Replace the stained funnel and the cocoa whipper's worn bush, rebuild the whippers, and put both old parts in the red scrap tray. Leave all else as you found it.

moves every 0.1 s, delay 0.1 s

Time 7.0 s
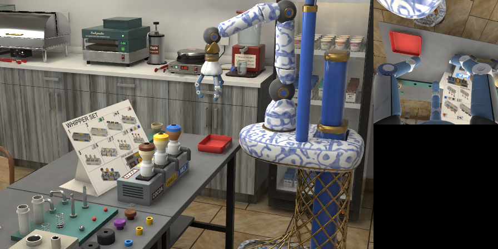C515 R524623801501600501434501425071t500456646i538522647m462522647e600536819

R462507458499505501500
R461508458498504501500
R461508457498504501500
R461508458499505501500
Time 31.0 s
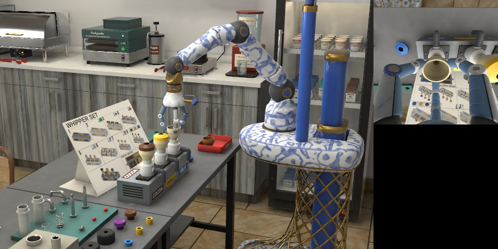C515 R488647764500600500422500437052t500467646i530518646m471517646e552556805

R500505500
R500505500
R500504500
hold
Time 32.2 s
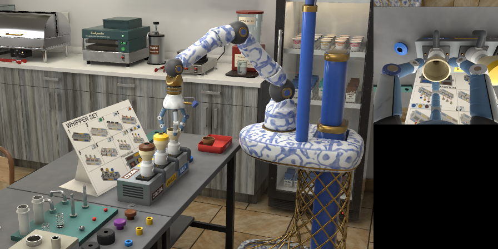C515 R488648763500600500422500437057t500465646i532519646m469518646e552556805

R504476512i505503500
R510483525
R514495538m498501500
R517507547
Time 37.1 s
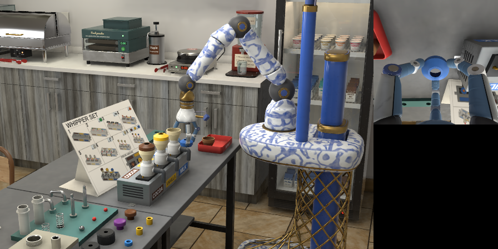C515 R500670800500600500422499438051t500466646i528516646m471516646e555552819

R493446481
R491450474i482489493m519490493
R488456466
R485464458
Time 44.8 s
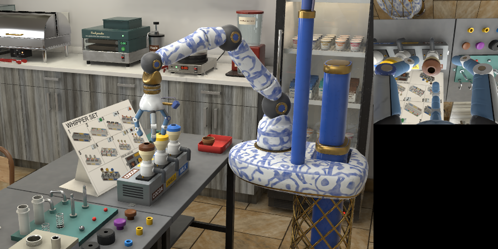C515 R470633699500600500421500438075t500454646i539522646m461523646e538553742

R495504508
R491506514
R489507517500499500500
R491507515
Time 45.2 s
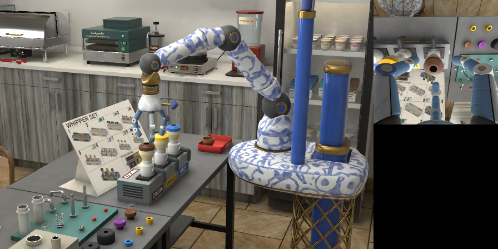C515 R468635702500600500421500438075t500454646i539522646m461523646e537554743

R495504509
R498502504
hold
hold
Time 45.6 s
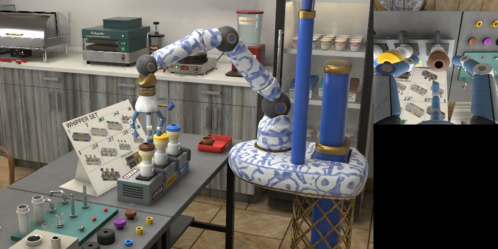C515 R466637706500600500422500437075t500454646i539522646m461523646e536555745

hold
R500499500
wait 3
R498504497
R497509495
R498516496
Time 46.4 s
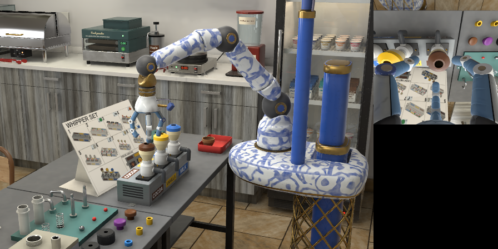C515 R465637706500600500422500437075t500454646i539522646m461523646e535555744

R499522498
R499533499
R499541500
R500540500
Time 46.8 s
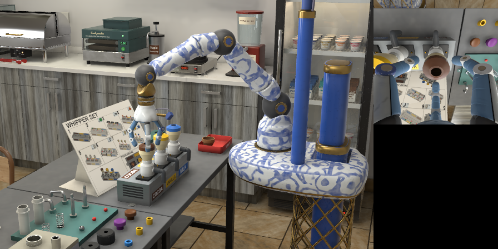C515 R465647705500600500422500437075t500454646i539522646m461523646e532558743

R500534500
R500524500
R500515500
hold
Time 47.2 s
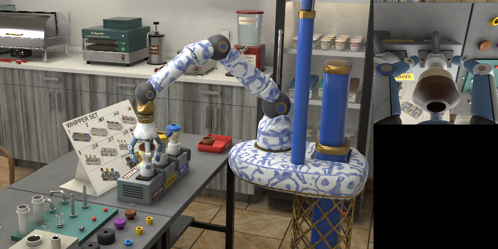C515 R464662705500600500422500437075t500454646i539522646m461523646e527563742

hold
hold
R500500501
hold
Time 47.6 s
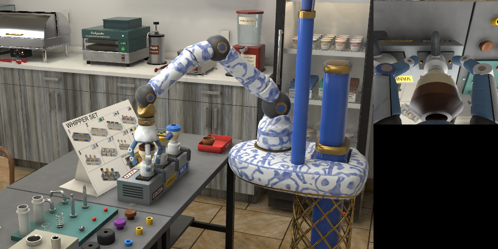C515 R465663705500600500422500437075t500454646i539522646m461523646e527563742

R500500500
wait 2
Rt500503500i498499500m502499500
Rt500508500i493496500m507496500
Rt500512500i490494500m510494500
Rt500511500i490494500m510494500
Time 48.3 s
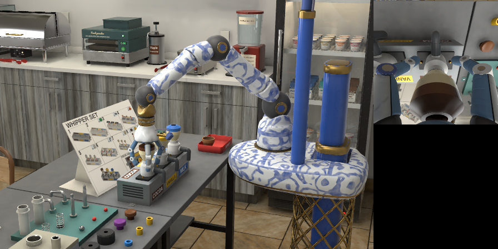C515 R465663705500600500422500437070t500457646i537521646m463522646e527563742

Rt500502500i499499500m501499500
Rt500509497i488493496m512493496
Rt500502500i498499500m502499500
Rt500503501i501501501m503498501
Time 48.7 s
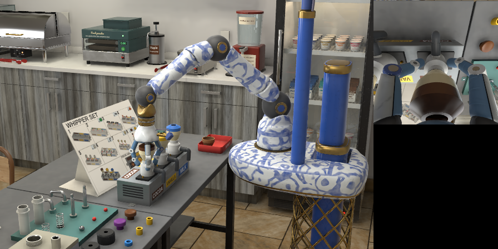C515 R465663705500600500422500437050t500467646i528516646m472516646e527563742

Rt500508498i488493496m511494497
Rt500522491i470483485m528484485
Rt500533483i459476471m539478472
R500497500t500530485i462478474m536479475
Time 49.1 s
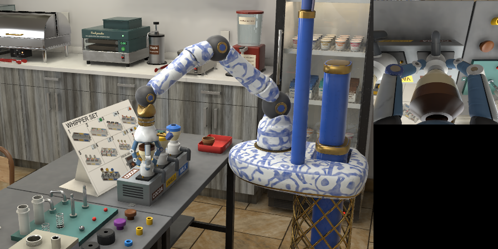C515 R464663705500600500422500437043t500470646i526516646m475514645e527563742

R501493500t500528486i464478476m534481478
R501487500t500527487i466479478m532482479
R501482500t500526488i467479479m532483480
R500479500t500525488m531483481
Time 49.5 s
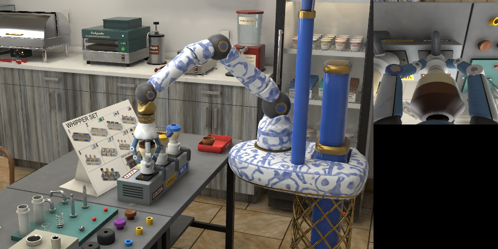C515 R465659705500600500422500437043t500470645i526516646m476514645e529561742

R500475501500498500500m531484481
R501470502500494500500
R501467503500490500500
R501465505501488500500
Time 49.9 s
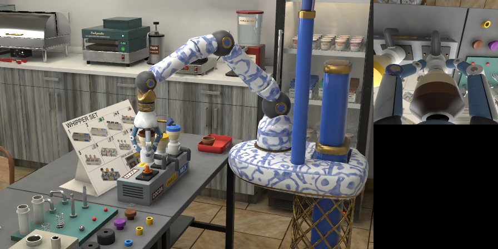C515 R465649705500600500426499433043t500470645i526516646m476514645e531559743

R502464508501488500500
R503464512500488499500
R503466517500487499500
R503470522500487500500
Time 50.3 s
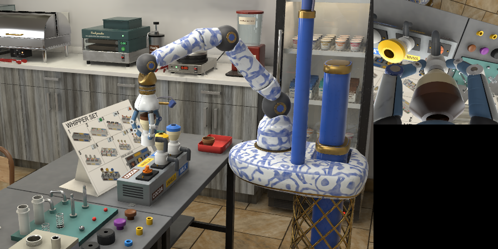C515 R465634709500600500439500421043t500470645i527516646m476514645e536554746

R505474527501487500500
R506480531501488500500
R506485534501488500500
R506491536500488499500
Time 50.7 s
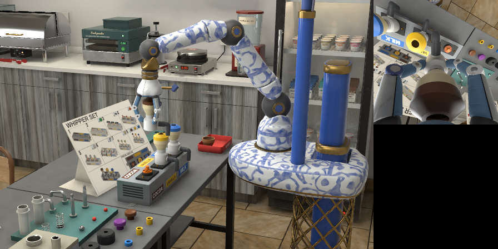C515 R467624721499600500454500411043t500470645i527516646m476514645e541550752

R507495537500487499500
R507498538501487500500i467478479m532484481
R507499538501487500500
R506500537501488500500
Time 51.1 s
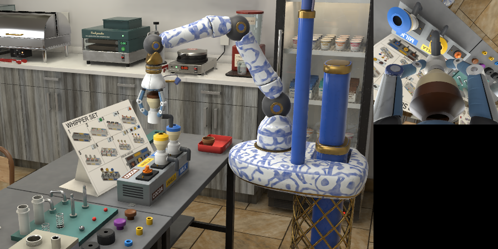C515 R470622736499600500472500404043t500470645i527515646m476514645e547546758

R506500538501488499500
R507501538501488499500
R506501537500487500500
R506504537500487500500
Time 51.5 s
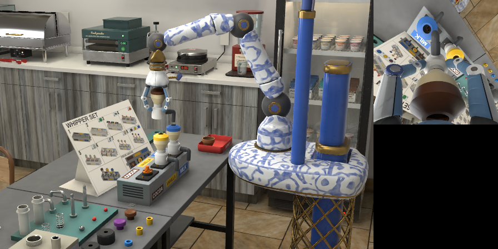C515 R472623752500600500489500401043t500470645i527515646m476514645e551544763

R506507537501488500500
R506512535501488500500
R506517532501487500500
R505523528501488499500
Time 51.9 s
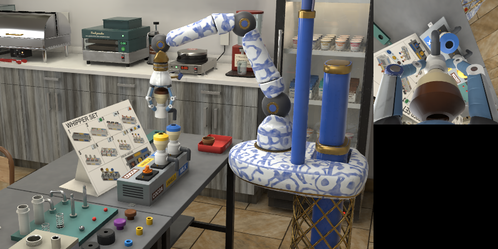C515 R474627767500600500508500400043t500470645i527515646m476514645e554544768

R504527525501488500500
R503530520500488500500
R503533515500487500500
R501534510501488500500
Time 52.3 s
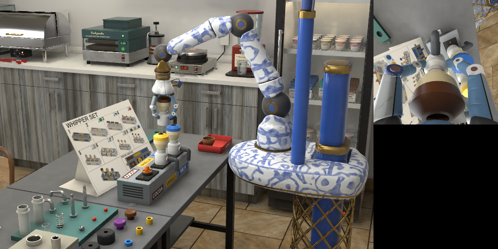C515 R476639777500600499526499403043t500470645i527515646m477514645e552545772

R500531507501489500500
R501527503500491500500
R501523502500492501500
R501518501500495501500
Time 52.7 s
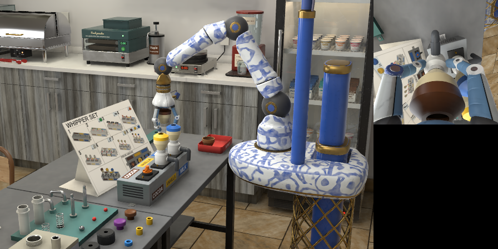C515 R476652779501600500540499409043t500470645i527515646m477514645e548548776

R501514500500497500500m530484482
R500509500501498500500
R500505500
R500502500
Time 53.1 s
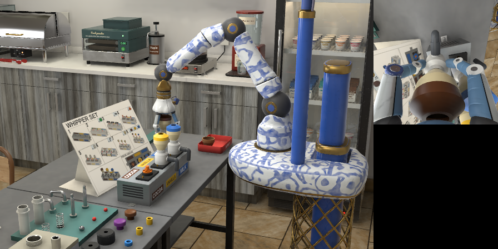C515 R476657780500600500545500411043t500470645i527515646m476514645e545550778

hold
hold
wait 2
R499504499499501500500
R499509499
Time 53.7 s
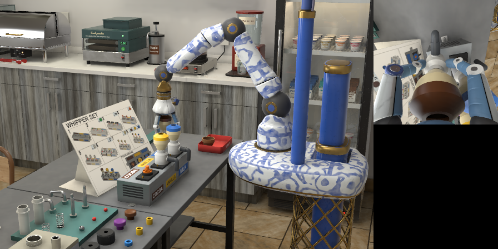C515 R476658780500600500545500411043t500470645i527515646m476514645e545550777

R498513499
R499514499500501500500
R499512499
R500509500
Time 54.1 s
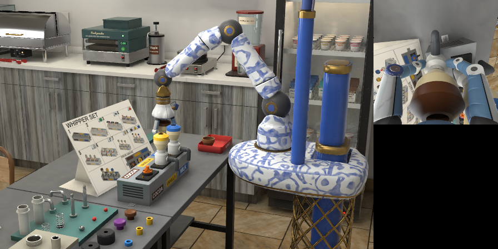C515 R476663779500600499543499410043t500470645i527515646m476514645e542552779

R500504501
hold
R501500500
hold
hold
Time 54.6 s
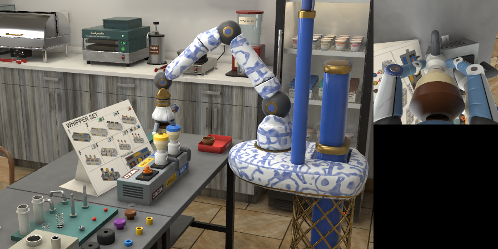C515 R476665779500600500543500410043t500470645i527515646m476514645e541553779

Rt501526488i466479478m529483483
hold
hold
Rt501518492i471481486m521489490
Rt501506500i485490496m511495498
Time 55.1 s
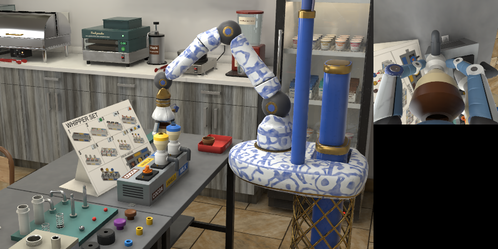C515 R476665779500600500543500410043t500470645i527515646m476514645e541553779

Rt500479507i513507506m483511507
Rt500460504i536521503m460524503
Rt500455499i537522501m457525499
Rt500469495i528517496m469517495
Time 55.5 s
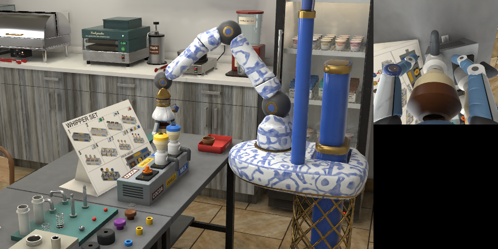C515 R476665779500600500543500410098t500440652i548527652m451529652e541553779

R500500500i516510495
Rt500495498
Rt500498499m498501499
hold
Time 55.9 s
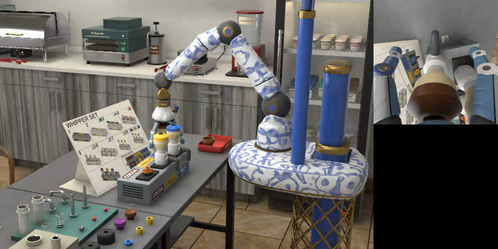C515 R476665779500600500543500410142t500419647i570540647m430540647e541553779

Rt500499500
R500498500t500510500i495497500m504497500
R500495500t500513500i490494500m509495500
R500490500t500511500i490494500m510494500
R500483501t500508500i490495500m509495500
